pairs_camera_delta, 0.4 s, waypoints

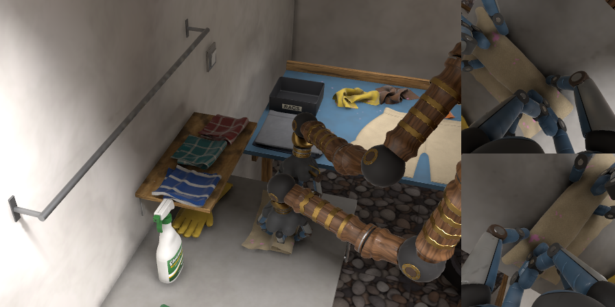R 217 169 1926, -7 92 38, -95 -18 27, 80, tips 0 -38 180, -25 0 113, 1 62 181, 14 0 153. L 174 255 1809, 11 57 82, 95 19 -26, 65, tips 0 36 179, -25 0 113, 0 -49 181, 16 0 149. Base. Camera 2206, -1 -81 -59

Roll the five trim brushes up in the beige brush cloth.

R: position x=+0 y=+1 z=+1 rotation rx=-0.1 ry=+0.1 rz=-0.2 grip=-17 thumb thumb_x=+0 thumb_y=+8 thumb_z=-3 index index_x=-1 index_y=+0 index_z=+0 middle middle_x=+0 middle_y=-1 middle_z=+0 ring ring_x=+2 ring_y=+0 ring_z=-2 | L: position x=+0 y=+1 z=+1 rotation rx=-0.1 ry=+0.2 rz=-0.2 grip=-1 thumb thumb_x=+0 thumb_y=+2 thumb_z=+0 index index_x=-1 index_y=+0 index_z=+1 middle middle_x=-1 middle_y=+2 middle_z=+0 ring ring_x=+3 ring_y=+0 ring_z=-2 | base forward=+0 left=+0 turn_left=+0.0
